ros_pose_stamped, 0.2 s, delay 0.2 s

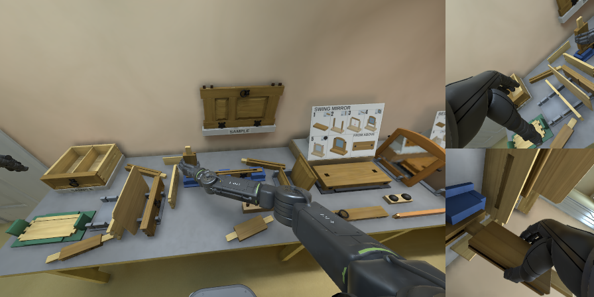R 635 107 154, 96 0 -27, -2 100 -5, 53, tips 12 7 104, 17 73 105, 3 73 105, -11 73 102, -24 75 92. L 362 468 430, 0 0 -100, -100 0 0, 81, tips 13 10 103, 18 -89 104, 3 -90 105, -11 -90 102, -24 -88 86. Base. Head -5 43. Camera 133 -5 716, 73 -7 -68, -9 -100 0
right_pose: {position: {x: 0.6351, y: 0.1068, z: 0.1540}, orientation: {x: -0.021, y: 0.797, z: -0.015, w: 0.603}}
right_gripper: {position: 0.0532}
right_thumb: {thumb_x: 0.0117, thumb_y: 0.0073, thumb_z: 0.1045}
right_index: {index_x: 0.0165, index_y: 0.0731, index_z: 0.1055}
right_middle: {middle_x: 0.0027, middle_y: 0.0730, middle_z: 0.1054}
right_ring: {ring_x: -0.0107, ring_y: 0.0726, ring_z: 0.1021}
right_little: {little_x: -0.0237, little_y: 0.0747, little_z: 0.0919}
left_pose: {position: {x: 0.3622, y: 0.4681, z: 0.4303}, orientation: {x: 0.707, y: -0.707, z: 0.000, w: 0.001}}
left_gripper: {position: 0.0806}
left_thumb: {thumb_x: 0.0126, thumb_y: 0.0103, thumb_z: 0.1033}
left_index: {index_x: 0.0177, index_y: -0.0890, index_z: 0.1043}
left_middle: {middle_x: 0.0034, middle_y: -0.0895, middle_z: 0.1052}
left_ring: {ring_x: -0.0105, ring_y: -0.0901, ring_z: 0.1021}
left_little: {little_x: -0.0236, little_y: -0.0879, little_z: 0.0857}
base: {forward: 0.0000, left: 0.0000, turn_left: 0.000}
head: {pan: -0.091, tilt: 0.751}

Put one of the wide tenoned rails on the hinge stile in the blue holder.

right_pose: {position: {x: 0.6355, y: 0.1063, z: 0.1389}, orientation: {x: -0.025, y: 0.797, z: -0.013, w: 0.603}}
right_gripper: {position: 0.0379}
right_thumb: {thumb_x: 0.0157, thumb_y: 0.0349, thumb_z: 0.0995}
right_index: {index_x: 0.0175, index_y: 0.0578, index_z: 0.1045}
right_middle: {middle_x: 0.0030, middle_y: 0.0658, middle_z: 0.1045}
right_ring: {ring_x: -0.0104, ring_y: 0.0697, ring_z: 0.1021}
right_little: {little_x: -0.0237, little_y: 0.0744, little_z: 0.0919}
left_pose: {position: {x: 0.3630, y: 0.4682, z: 0.4301}, orientation: {x: 0.707, y: -0.707, z: 0.000, w: 0.001}}
base: {forward: 0.0001, left: 0.0002, turn_left: 0.000}
